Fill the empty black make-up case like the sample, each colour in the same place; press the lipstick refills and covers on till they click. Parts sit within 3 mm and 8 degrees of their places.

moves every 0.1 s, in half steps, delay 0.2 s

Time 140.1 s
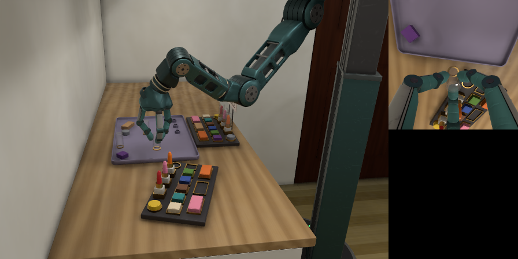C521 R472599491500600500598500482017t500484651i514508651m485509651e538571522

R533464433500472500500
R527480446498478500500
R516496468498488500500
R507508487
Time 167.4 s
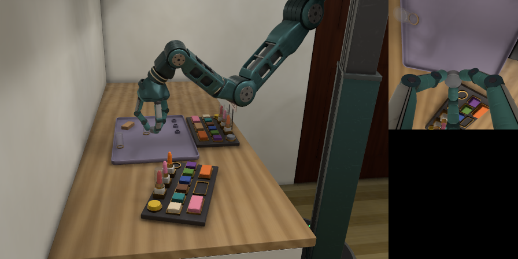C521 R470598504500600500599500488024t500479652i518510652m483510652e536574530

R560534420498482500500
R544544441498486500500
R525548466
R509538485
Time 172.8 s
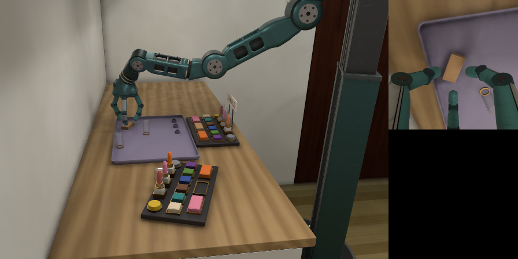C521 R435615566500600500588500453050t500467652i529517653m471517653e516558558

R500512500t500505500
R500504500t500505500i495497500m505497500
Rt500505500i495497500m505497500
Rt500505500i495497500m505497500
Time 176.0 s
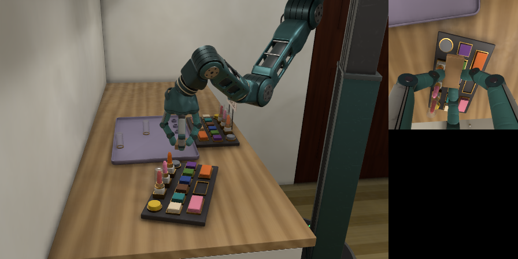C521 R492596469500600500589500454028t500476652i519511652m482510651e546566506

R536554438i491489494m507493496
R518558469i491489495m507493497
R506548491i491489495m507493497
R500530498i491489495m507493496
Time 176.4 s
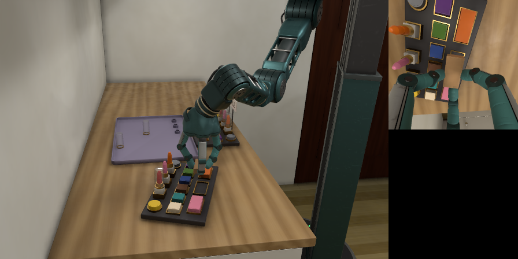C521 R504605449500600501589500454028t500476652i519511652m482510651e553560496

Rt500512496i491489495m507493496
R500502502i491489495m507493496
Ri491489494m507493496
Ri491489494m506493496
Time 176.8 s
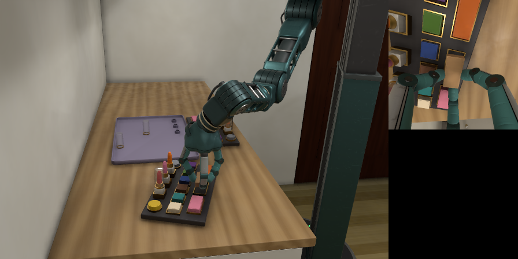C521 R504611448500600500589500454028t500476652i519511652m482510652e553561497

Ri491489494m506493496
R500500500t500511495i491489494m506493496
R500502500500504500500i491489495m506493497
R498502500500512500500i491489495m506493497
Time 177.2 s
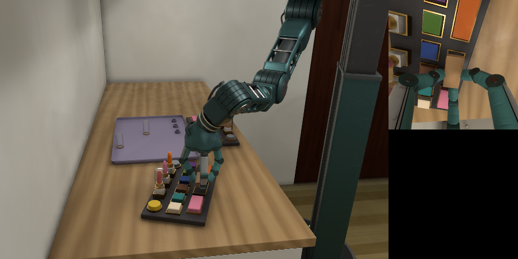C521 R504611448500600500589500454028t500476652i519511652m482510651e553561497

R498506500500514500500i491489495m506493497
R498514500i491489495m506493497
R500518500t500512495i491488495m506493497
R500516500i491488495m506493497
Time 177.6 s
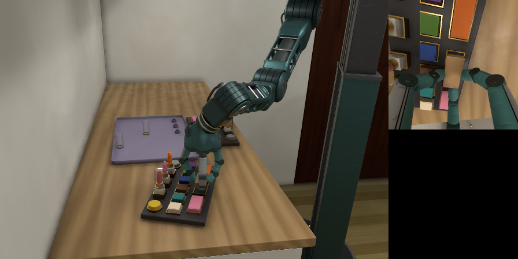C521 R504612448500600500586500449028t500476652i519511652m482510651e553559496

R500512500t500506498i496494498m503496499
R500506500t500499500i500500499m501500500
R500502500i501500500m499500500
Rt500499500i501501500m499501500
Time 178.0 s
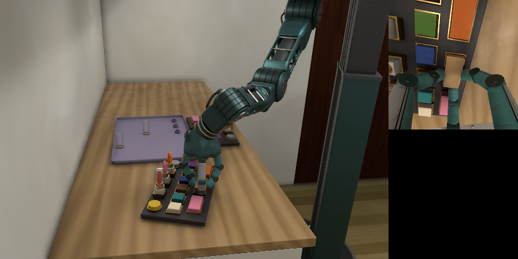C521 R504615448500600500586500448028t500476652i519511652m482510652e553559496

Rt500499500i502501500m498501500
Rt500498500i503502500m497502500
Rt500497499i504502500
Ri504502500m497502499
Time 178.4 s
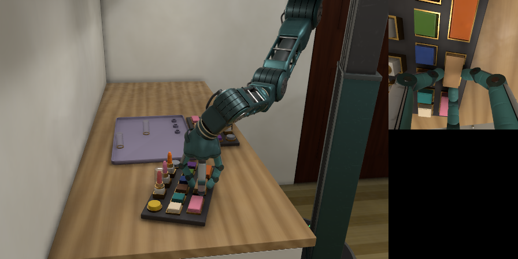C521 R504615448500600500586500448032t500473652i521512652m481511652e553559496

Rt500499500m497502500
R500490500
R500474500m498501501
R498450502t500504501i497498501m503498501
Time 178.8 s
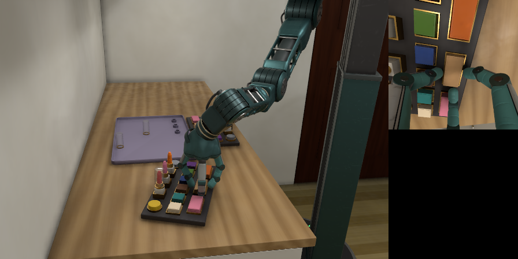C521 R504615448500600500586500448040t500471652i525514652m477513652e553559496

R497426506
R479422525500496500500t500504500i496498500
R449438555500488500500t500507497i491495496m509495496
R424460581500484500500t500501500i499499500m500500499
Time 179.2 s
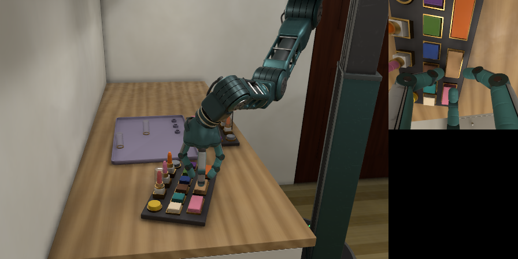C521 R504605449500600500586500448036t500474653i523513653m478513653e552558496

R413480593500482498500
R413494595500482498500m496502502
R413500595500480500500
R413502593502480502500
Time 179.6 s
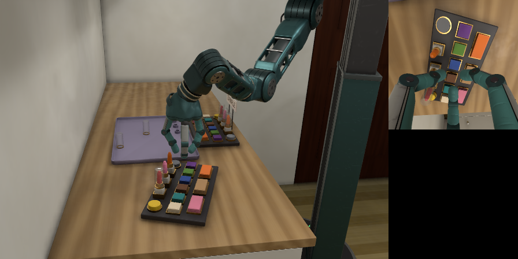C521 R487596466501600500591499459030t500476652i520512652m480512652e542563507

R413502595502482502500
R413502595500482500500
R413502595500480500500
R411500595500478502500
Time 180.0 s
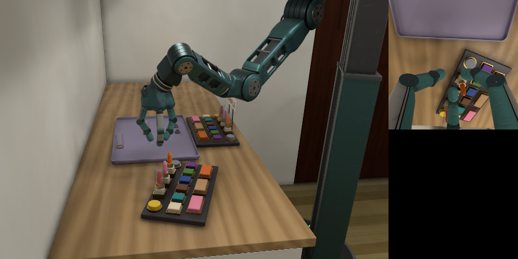C521 R469596486500600500596500472032t500476653i521512653m479512653e533564519

R413500593500478502500
R415504594500478500500
R418510590500478500500
R429518576500482502500
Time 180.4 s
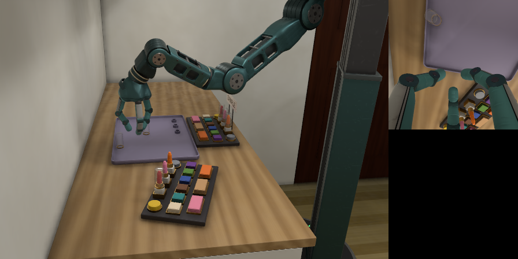C521 R450596507501600500599499488032t500476653i521512653m479512653e523560531

R446528557500486502500
R467532534500490502500
R487526514
R498516502
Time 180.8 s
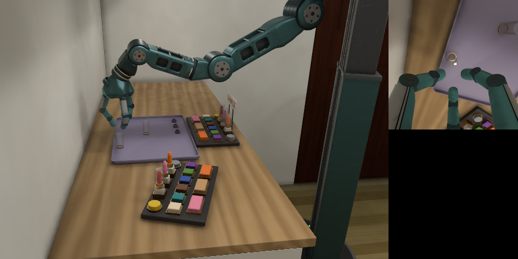C521 R437600521501600500600499500032t500476653i521512653m479512653e517554538

R500508498
hold
hold
hold
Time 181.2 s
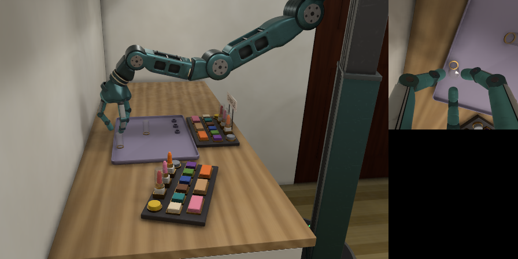C521 R435604523500600500600500502032t500476653i521512653m479512653e516554539

R502516500
R502534498
R502540500
R500532500t500503500i497498500m503498500
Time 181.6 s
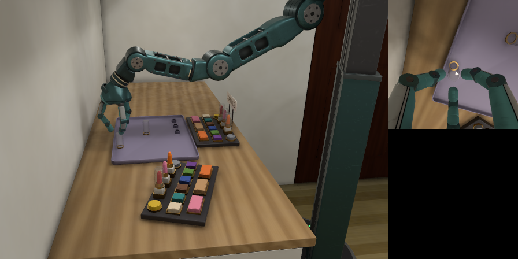C521 R436606523500600500600500502032t500476653i521512653m479512653e517554539

R500522500t500506500i495497500m505497500
R500512500m505497500
Rt500506500i495497500m505497500
Rt500501500i499499500m501499500
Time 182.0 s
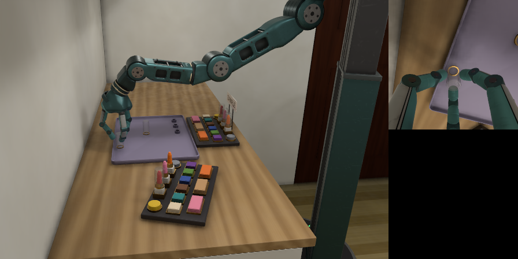C521 R436613522500600500600500502024t500480653i518510653m482510653e517555539

Rt500512494i485491491m515491491
Rt500523486i472484479m529484479
Rt500530480i464479469m536479469
Ri465480471
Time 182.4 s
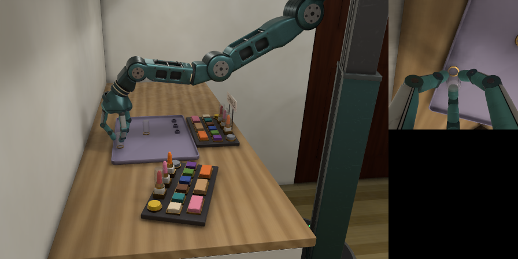C521 R436613522500600500600500502019t500483652i515509652m485509652e517555539

R502498498t500528482m535480471
R510494488
R521488474
R538478458
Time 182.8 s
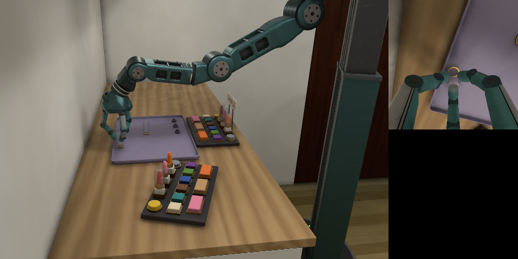C521 R436613522500600500600500502017t500484651i515508651m485509651e517556539

R552468443500498500500
R565462427
R573458416500496500500
R578456413500496498500
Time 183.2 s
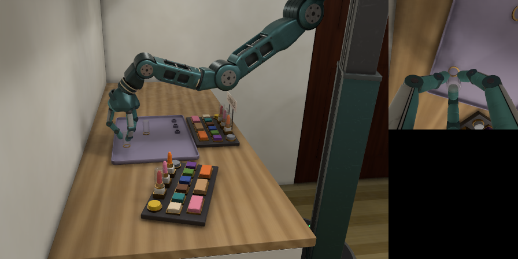C521 R445607512499600500600501502017t500484651i515508651m485509651e523562535

R578454413500496498500
R578454413500494498500
R578454413500494498500
R575456415500494498500
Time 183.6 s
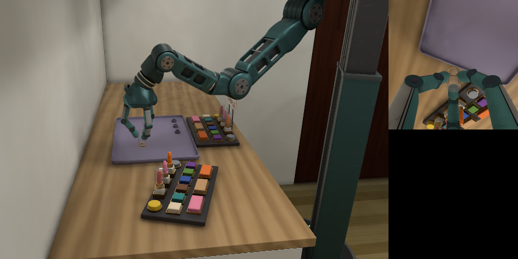C521 R461598493499600500600501505017t500484651i515508651m485509651e531567526

R570460420500494498500
R560472432
R545484447500496500500
R526500470
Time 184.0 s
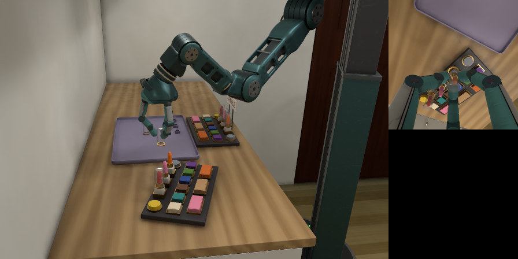C521 R477589476500600500600500510017t500484651i515508651m485509651e537566515

R512510488
R502512498498500498500
hold
hold
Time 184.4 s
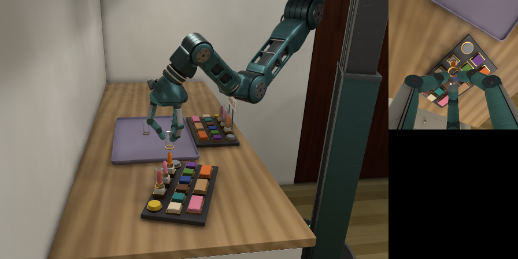C521 R482589470500600500599500511017t500484651i515508651m485509651e540565511

hold
R500526498
R500552498
R500552500
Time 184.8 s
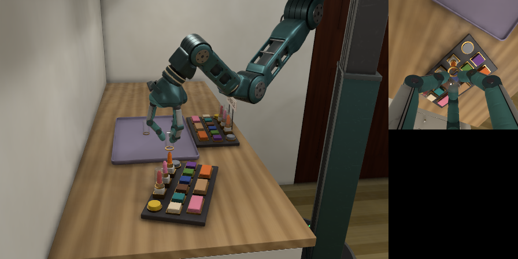C521 R482591470500600500599500511017t500484651i515508651m485509651e541566512

R500534500
R500520500
R500514500
R500508500
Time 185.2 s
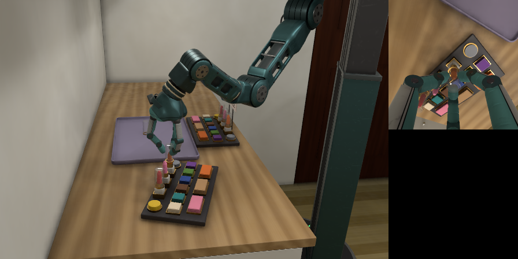C521 R482600470500600500599500511017t500484651i515508651m485509651e543569513

R500506500
hold
hold
hold
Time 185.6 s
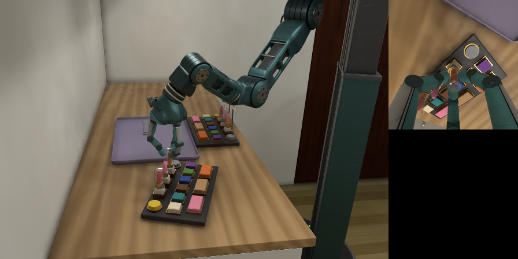C521 R482601470500600500599500511017t500484651i515508651m485509651e543570514

R500508500t500529481i463480469m537479468
R500516500t500530480i463480468m538479467
R500518502
R500518500
R502524500
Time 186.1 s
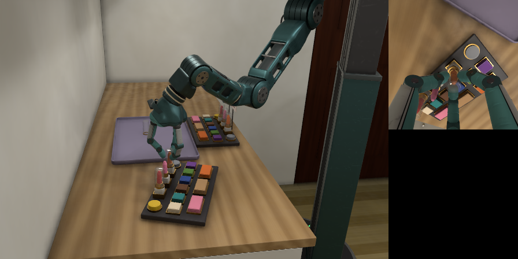C521 R482603470500600500599500511017t500484651i515508651m485509651e543570514

R502532500
R500536500
R502542502502500498500
R502544502
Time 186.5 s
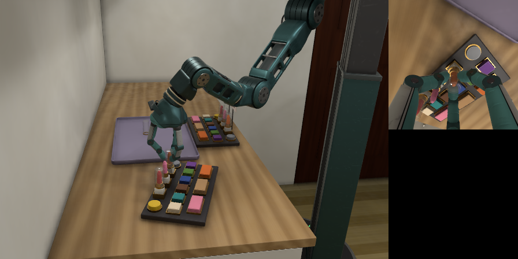C521 R482604470499600499599501511016t500485651i515508651m485509651e544571514

hold
hold
R502520502t500516491i479488487m521488487
R502500502t500499500i499500500m501500500
